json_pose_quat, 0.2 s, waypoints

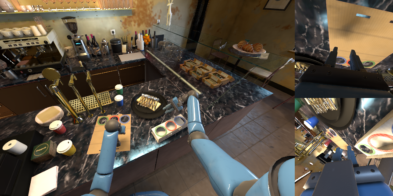R 638 -192 1075, 0 78 -63, -53 -53 -66, 23. L 517 157 997, 34 0 -94, 1 100 1, 40. Base. Head -5 43. Camera 114 -8 1716, 72 -6 -69, -8 -100 0
{"right": {"position": [0.638, -0.192, 1.075], "rotation": [0.417, -0.867, 0.247, 0.116], "gripper": 0.023}, "left": {"position": [0.517, 0.157, 0.997], "rotation": [0.172, 0.006, 0.985, 0.002], "gripper": 0.040}, "base": [0.000, 0.000, 0.000], "head": [-0.080, 0.759]}

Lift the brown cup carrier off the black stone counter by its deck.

{"right": {"position": [0.636, -0.192, 1.075], "rotation": [0.414, -0.869, 0.245, 0.115]}, "left": {"position": [0.516, 0.158, 0.996], "rotation": [0.171, 0.010, 0.985, 0.000]}, "base": [0.018, -0.018, 0.003]}
